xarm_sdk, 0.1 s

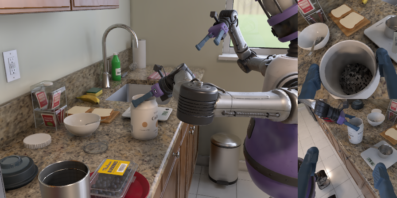R 367 -248 1257, 39 74 -54, 73 -61 -30, 100. L 581 45 1070, 76 -31 -58, -38 -93 0, 100. Camera 269 1133 1438, 25 -92 -31, -97 -26 -1
right.set_servo_cartesian([366.6, -248.3, 1257.2, -150.8, -51.4, 26.8])
right.set_gripper_position(850)
left.set_servo_cartesian([580.6, 44.9, 1070.2, -179.6, -54.8, -22.5])
left.set_gripper_position(850)

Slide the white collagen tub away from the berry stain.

right.set_servo_cartesian([366.7, -248.3, 1257.2, -150.8, -51.4, 26.8])
left.set_gripper_position(510)
